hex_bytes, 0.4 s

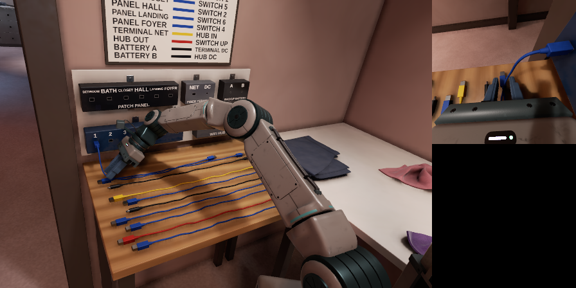R -288 522 756, -62 70 -35, -48 1 87, 24. Base. Camera 555, 5 45 89, 99 -11 0

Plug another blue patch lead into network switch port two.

7E87EE88B83D8047C0C8A800800800
